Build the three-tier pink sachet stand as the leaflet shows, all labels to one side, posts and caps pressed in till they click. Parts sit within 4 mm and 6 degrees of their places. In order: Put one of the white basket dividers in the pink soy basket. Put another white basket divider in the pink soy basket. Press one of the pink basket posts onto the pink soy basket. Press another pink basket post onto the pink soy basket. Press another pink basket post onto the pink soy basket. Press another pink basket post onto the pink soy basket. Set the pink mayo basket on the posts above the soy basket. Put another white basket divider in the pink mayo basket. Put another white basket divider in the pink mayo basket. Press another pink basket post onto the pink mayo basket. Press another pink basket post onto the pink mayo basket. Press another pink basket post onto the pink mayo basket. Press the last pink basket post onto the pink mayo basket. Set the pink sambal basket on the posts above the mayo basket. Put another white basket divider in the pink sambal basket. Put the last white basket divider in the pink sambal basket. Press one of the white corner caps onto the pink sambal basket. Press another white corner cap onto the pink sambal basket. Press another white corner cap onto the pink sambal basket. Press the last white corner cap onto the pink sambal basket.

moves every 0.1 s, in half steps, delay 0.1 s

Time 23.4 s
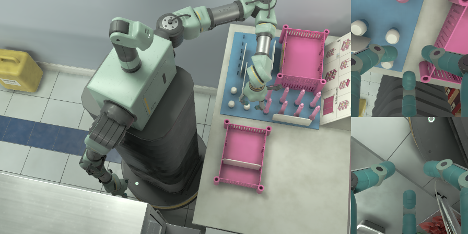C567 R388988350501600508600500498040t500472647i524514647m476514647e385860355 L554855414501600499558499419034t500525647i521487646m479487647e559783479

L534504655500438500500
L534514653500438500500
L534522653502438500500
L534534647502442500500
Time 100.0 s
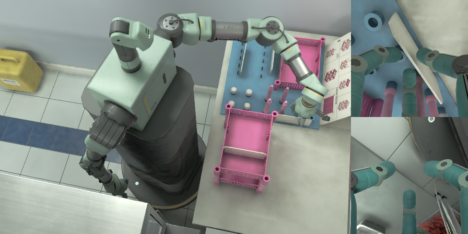C567 R388988350500600508600500498040t500472647i524514647m476514647e385860355 L604874399500600500478500402020t500517646i516491646m484491646e563791452

L498502500t500495500m504502500
Lt500495500i496502500m504502500
Lt500495500i496502500m504503500
Lt500495500i496502500m504503500
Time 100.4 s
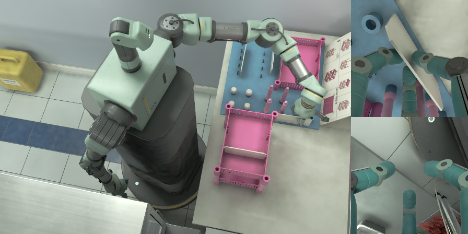C567 R388988350501600508600500498040t500472647i524514647m476514647e385860355 L604875399500600500478500402011t500511647i513492646m488493647e563792451

Lt500501500i496502500m505503500
Li501500500m505504499
L498494500t500501499m506504499
L498474500t500495498i496503498m504503497
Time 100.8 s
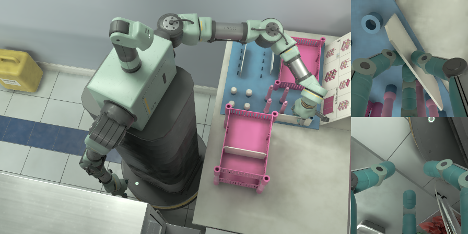C567 R388988350500600508600500498040t500472647i524514647m476514647e385860355 L604875399500600500478500402006t500512647i510494647m492495647e563792451

L498446500t500490496i491506495m508505494
L498406500t500487495i487508493m511507492
L494376502t500489495i490507494m510508492
L482356504m510509493
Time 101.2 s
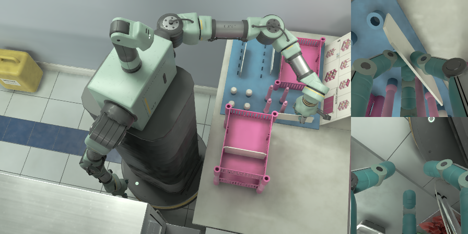C567 R388988350500600508600500498040t500472647i524514647m476514647e385860355 L604865399500600500478500402001t500509647i507495645m495495646e564783454

L464352507
L440356510
L418364508500500498500
L398376505
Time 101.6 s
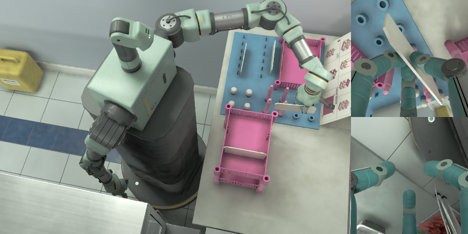C567 R388988350501600508600500498040t500472647i524514647m476514647e384860355 L598840400501600499478500402001t500509647i507495645m495495646e563768463

L386388495500500498500
L377402481500500498500
L371416463500500498500
L370438437500500496500t500489494m509510493
